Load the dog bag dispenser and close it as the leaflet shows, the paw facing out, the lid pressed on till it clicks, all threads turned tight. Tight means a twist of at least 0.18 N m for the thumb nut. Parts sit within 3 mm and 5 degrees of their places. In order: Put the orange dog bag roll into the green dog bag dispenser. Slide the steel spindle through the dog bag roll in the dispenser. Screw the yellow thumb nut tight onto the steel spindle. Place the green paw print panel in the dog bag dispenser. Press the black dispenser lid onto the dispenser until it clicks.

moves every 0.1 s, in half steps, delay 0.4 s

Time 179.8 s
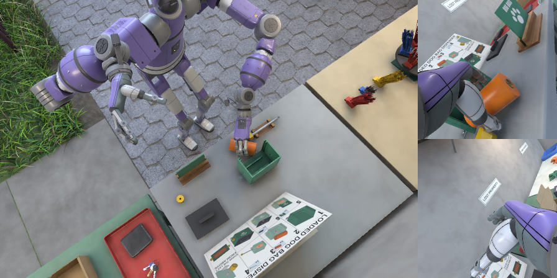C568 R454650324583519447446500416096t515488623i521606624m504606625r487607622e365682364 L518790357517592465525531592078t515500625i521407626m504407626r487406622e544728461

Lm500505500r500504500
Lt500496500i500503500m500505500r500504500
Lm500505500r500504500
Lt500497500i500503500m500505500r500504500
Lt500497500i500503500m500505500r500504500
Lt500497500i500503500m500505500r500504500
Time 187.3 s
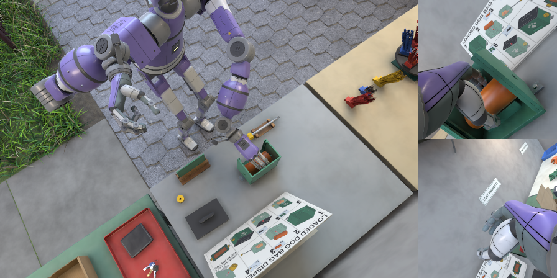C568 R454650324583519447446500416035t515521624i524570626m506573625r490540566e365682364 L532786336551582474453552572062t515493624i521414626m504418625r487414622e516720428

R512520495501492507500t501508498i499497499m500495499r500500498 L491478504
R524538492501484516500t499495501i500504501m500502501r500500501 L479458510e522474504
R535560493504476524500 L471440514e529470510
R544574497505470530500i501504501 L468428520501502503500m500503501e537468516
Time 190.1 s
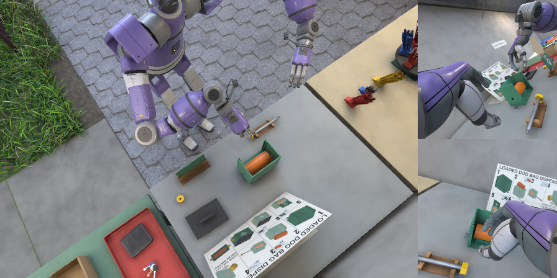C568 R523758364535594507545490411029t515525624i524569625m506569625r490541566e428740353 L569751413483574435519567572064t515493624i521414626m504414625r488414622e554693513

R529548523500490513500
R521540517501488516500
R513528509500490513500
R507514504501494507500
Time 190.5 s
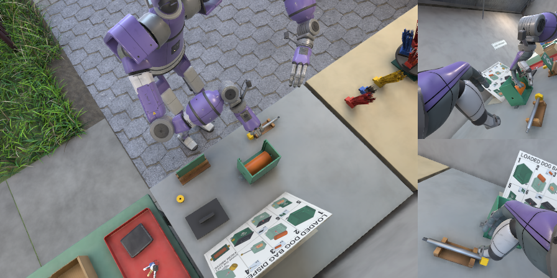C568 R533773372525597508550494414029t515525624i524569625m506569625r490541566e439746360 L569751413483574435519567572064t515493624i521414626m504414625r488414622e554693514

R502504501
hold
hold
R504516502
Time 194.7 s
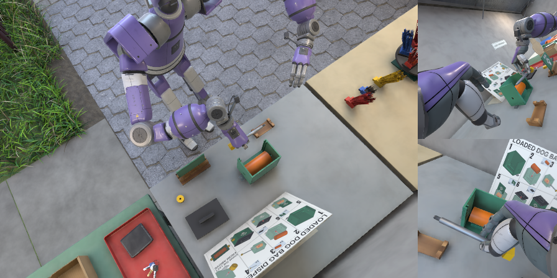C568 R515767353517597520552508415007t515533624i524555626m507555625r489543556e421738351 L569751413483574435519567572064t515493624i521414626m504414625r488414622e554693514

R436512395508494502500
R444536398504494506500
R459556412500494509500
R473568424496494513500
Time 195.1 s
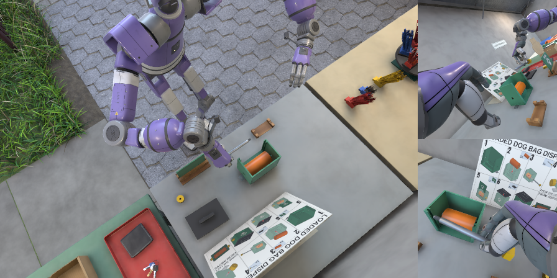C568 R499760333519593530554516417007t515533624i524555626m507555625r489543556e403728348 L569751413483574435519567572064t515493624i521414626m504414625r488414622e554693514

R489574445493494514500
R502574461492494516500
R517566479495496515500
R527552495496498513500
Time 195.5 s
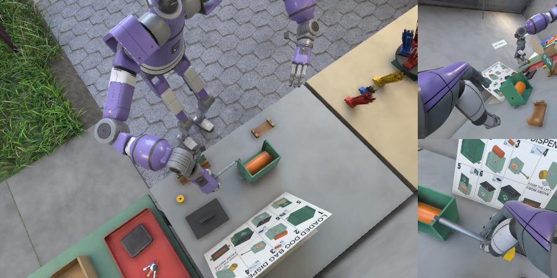C568 R487766312515593534557520420007t515533624i524555626m507555625r489543556e399726348 L569751413483574435519567572064t515493624i521414626m504414625r488414622e554693514

R534536508497500510500
R530518515499500506500
R521506512
hold
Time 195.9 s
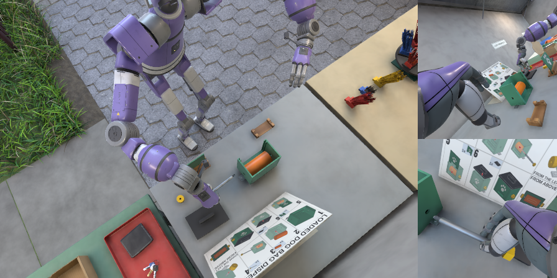C568 R487781303504595532557524422007t515533624i524555626m507555625r489543556e407731348 L569751413483574435519567572064t515493624i521414626m504414625r488414622e554693514

hold
hold
Ri499492497r500498500
hold
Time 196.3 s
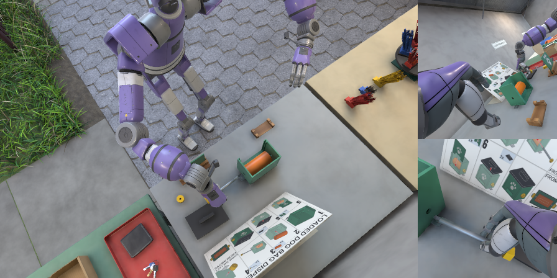C568 R492786305499595531557526422007t515533624i524555626m507555625r489543556e414733349 L569751413483574435519567572064t515493624i521414626m504414625r488414622e554693514

hold
Rt502517494r500498501
hold
hold
hold
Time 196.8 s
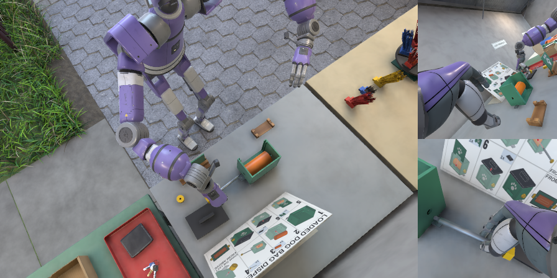C568 R492786305499595531557526422007t515533624i524555626m507555625r489541556e414733349 L569751413483574435519567572064t515493624i521414626m504414625r488414622e554693514

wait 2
R504500502
R508500502499504502500
R512500504499506502500
R512500504499506502500
R509500504
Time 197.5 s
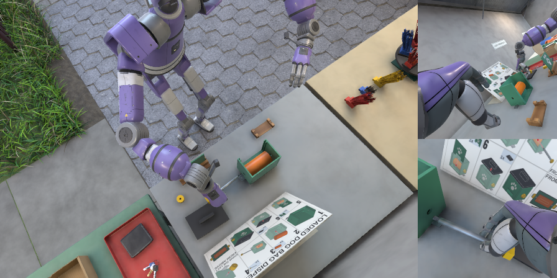C568 R492786305499595531556526422007t515533624i525555626m507555626r490539557e414733349 L569751413483574435519567572064t515493624i521414626m504414625r488414622e554693514

R509500504
R506500505
R506500505
R504498504
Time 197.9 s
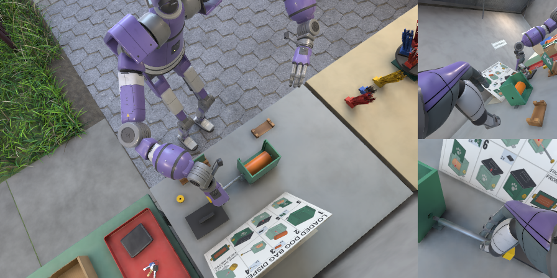C568 R495786306499595530554526420007t515533624i525555626m507555626r490539557e416734349 L569751413483574435519567572064t515493624i521414626m504414625r488414622e554693514

R506498505
R508498506
R508500506
R509500504
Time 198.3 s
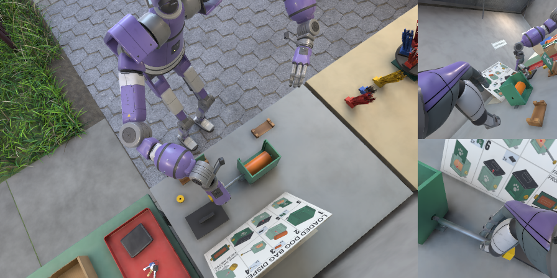C568 R496786307499595530553526420007t515533624i525555626m507555626r490539557e417734349 L569751413483574435519567572064t515493624i521414626m504414625r488414622e554693514

R509500504
R507498504
R504498504
R504498504
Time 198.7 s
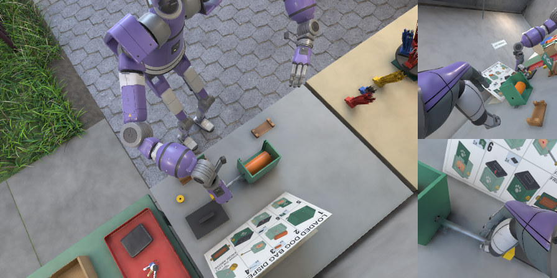C568 R497786308499595530553526420007t515533624i525555626m507555626r490539557e418734349 L569751413483574435519567572064t515493624i521414626m504414625r488414622e554693514

R506500505
R508500506
R509498504
R505498503
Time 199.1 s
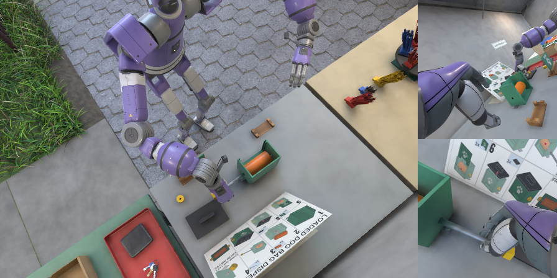C568 R499786309499595530553526420007t515533624i525555626m507555626r490539557e419734349 L569751413483574435519567572064t515493624i521414626m504414625r488414622e554693514

hold
hold
R513500511
R526500520e516498499
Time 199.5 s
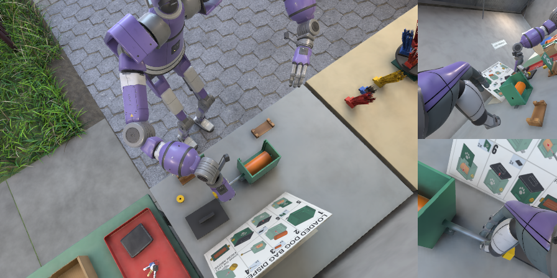C568 R500786310499595530554526420007t515533624i525555626m507555626r490539557e420735349 L569751413483574435519567572064t515493624i521414626m504414625r488414622e554693514

R538498528
R540498527
R539500529
R538498526
R531498522
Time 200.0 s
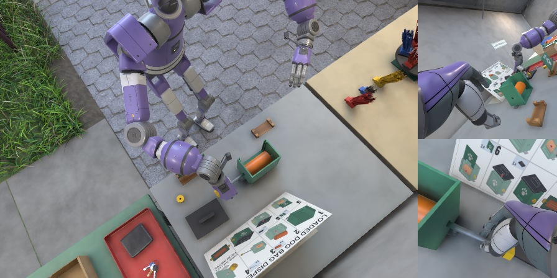C568 R503786312499595530553526420007t515533624i525555626m507555626r490539557e422735350 L569751413483574435519567572064t515493624i521414626m504414625r488414622e554693514

R523500516
R514500512
hold
hold
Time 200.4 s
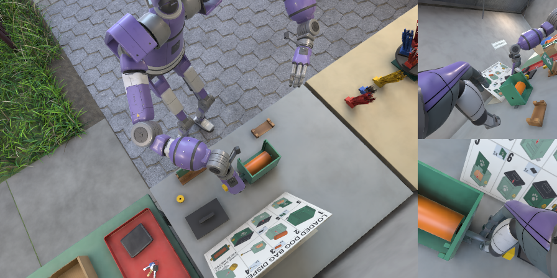C568 R511786318499595530553526420007t515533624i525555626m507555626r490539557e427736351 L569751413483574435519567572064t515493624i521414626m504414625r488414622e554693514

hold
Rt501509497i499496498m499496498r500499501
R500500500t499500500i500499500m500499500r500500501
Rt500499500i500501500m500501500r500501500
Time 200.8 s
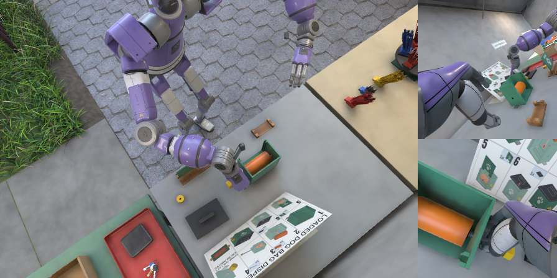C568 R514786320499595530553526420007t515533624i525555626m507555626r490539557e430736351 L569751413483574435519567572064t515493624i521414626m504414625r488414622e554693514

Rt500499500i500502500m500502500r500501499
Rt500499500i500502500
Rt500498500i500503500m500502500
Rt500492500i500511500m500510500r500500503
Rm500511499r500500505
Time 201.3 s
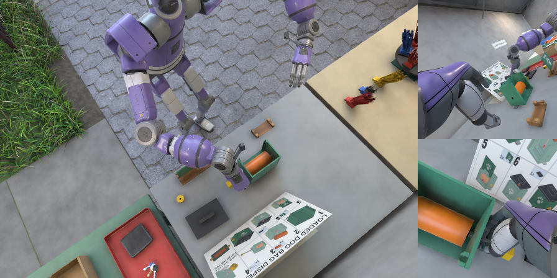C568 R514786320499595530553526420010t515531624i525556626m507557626r490540558e430736351 L569751413483574435519567572064t515493624i521414626m504414625r488414622e554693514

Rt501496500i499508500r500500507
Rt501500500
Rr500501504
Rt500501500m499500500
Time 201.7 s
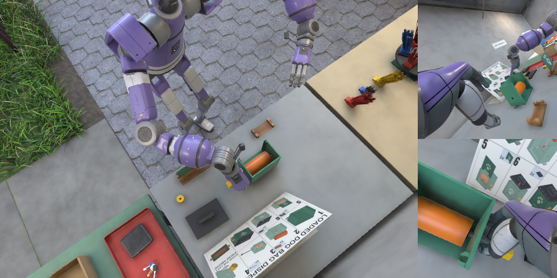C568 R514786320499595530553526420022t514526624i525563626m507563626r490540559e430736351 L569751413483574435519567572064t515493624i521414626m504414625r488414622e554693514

R498490495
R497470487
R496450482
R492434480
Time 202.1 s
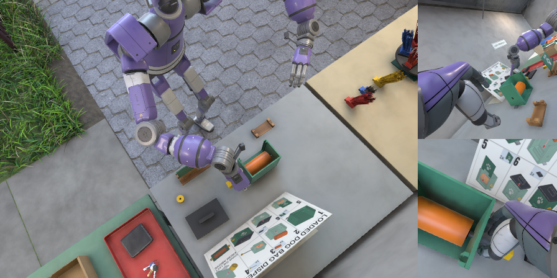C568 R514786320499595530553526420029t515525624i524568626m507569625r490540565e430736351 L569751413483574435519567572064t515493624i521414626m504414625r488414622e554693514

R492428485
R497426492500502500500
R502434501
R501440503
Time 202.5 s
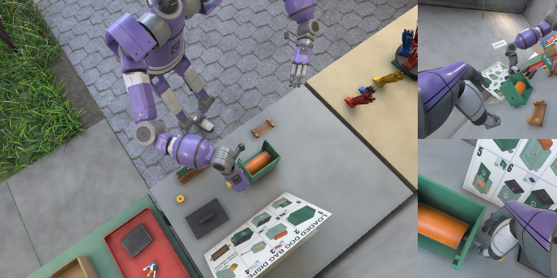C568 R514779318499595530553526420029t515525624i524568626m506569625r490540566e430734350 L569751413483574435519567572064t515493624i521414626m504414625r488414622e554693514

R501456503
R499478502
hold
hold
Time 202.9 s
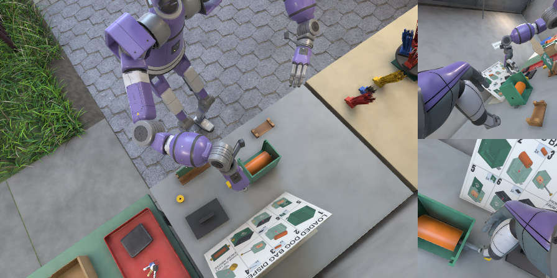C568 R513765317500595530553526419029t515525624i524568626m506569625r490540566e430728348 L569751413483574435519567572064t515493624i521414626m504414625r488414622e554693514

hold
B501499499
B502494495
B505488490
B508481485
B510476481
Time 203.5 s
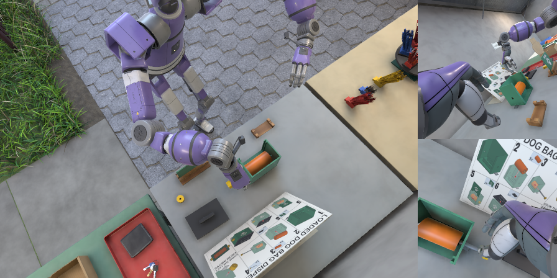C568 R513760317500595530553526419029t515525624i524568626m506569625r490540566e431726347 L569751413483574435519567572064t515493624i521414626m504414625r488414622e554693514

B512470477
B513467473
B514464471
B515463470
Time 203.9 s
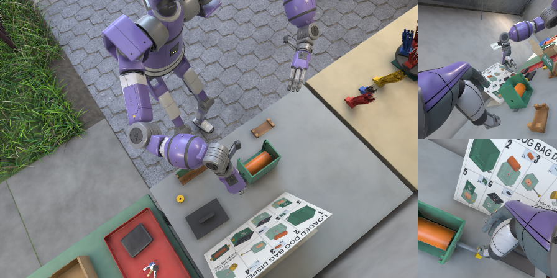C568 R508760311500595530551526418029t515525624i524568626m506569625r490540566e427726343 L566751406481574436521567571064t515493624i521414626m504414625r488414622e554693506

B515462470
B515464471
B514466473
B512470476
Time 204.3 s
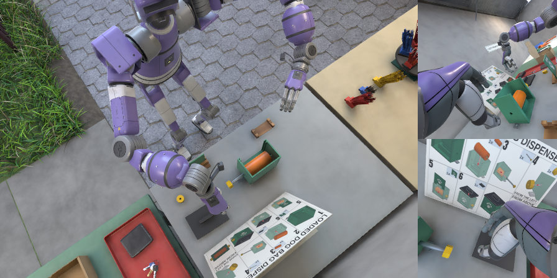C568 R492760292502595530544526414029t515525624i524568626m506569625r490540566e413726331 L557751383476574437526567569064t515493624i521414626m504414625r488414622e552693484

B510475479
B508480483
B506486488
B503492494
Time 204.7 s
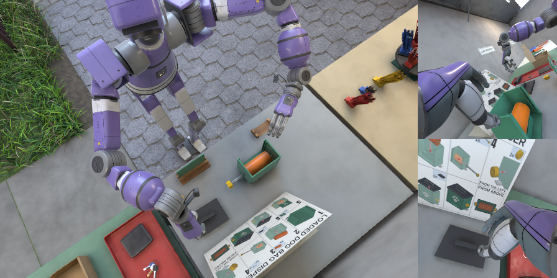C568 R471761273505595530537526411029t515525624i524568626m506569625r490540566e396726318 L544751357471574440532567567064t515493624i521414626m504414625r488414622e548693459

hold
hold
hold
hold
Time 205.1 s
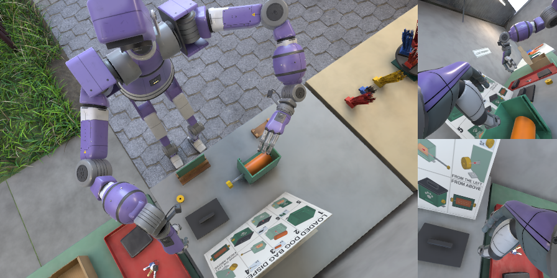C568 R459761262507595530533526409029t515525624i524568626m506569625r490540566e386726311 L535751342468574441535567565064t515493624i521414626m504414625r488414622e544693444

hold
hold
hold
hold
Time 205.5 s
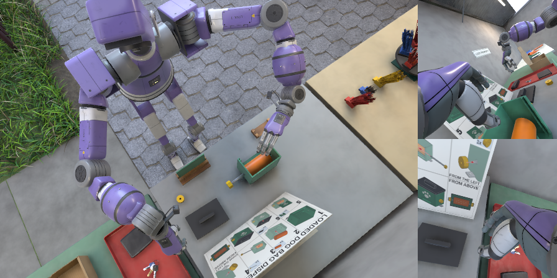C568 R458760262507595529532526409029t515525624i524568626m506569625r490540566e385726310 L535751342468574441536567565064t515493624i521414626m504414625r488414622e544693443

Lt500502500i499497500m500505499r500501500
Lt500508500i498491500m500522490r500516496
Lt500515500i496485499m501535472r501539478
Lt500517499i495485498m502534460r502541459
Lm502519462r502526456
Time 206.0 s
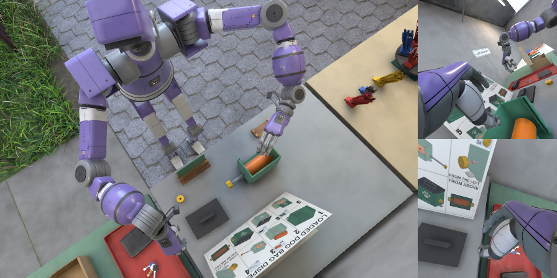C568 R458760262507595529532526409029t515525624i524568626m506569625r490540566e385726310 L535751342468574441536567565064t515493624i521414626m504414625r488414622e544693443

Li498496499m501506478r501509471
hold
Lt500501500m500500497r500501494
Lr500499495
